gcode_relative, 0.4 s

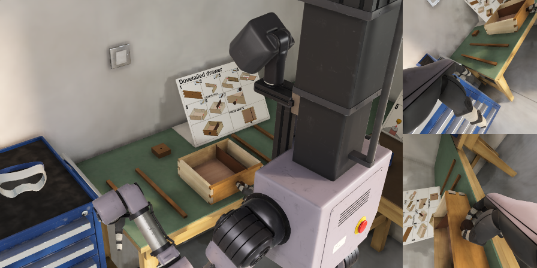R 501 -333 48, 99 -15 0, -12 -77 -63, 22, tips 16 29 124, 22 67 125, 5 65 125, -12 42 56, -28 40 51. L 531 206 159, 0 0 -100, -82 57 0, 96, tips 15 12 123, 26 -106 124, 5 -106 126, -16 -107 122, -39 -99 105. Base. Camera -457 848 1281, 59 -59 -55, -71 -71 1

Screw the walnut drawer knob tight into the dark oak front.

T1 G91 G1 X0.8 Y0.0 Z-0.3 A-4.7 B0.6 C0.0 S25.1
T1 M100 (thumb) -1.8 -17.0 5.3
T1 M100 (index) 0.6 9.6 2.1
T1 M100 (middle) 0.0 8.6 2.6
T1 M100 (little) 0.0 -0.9 0.0
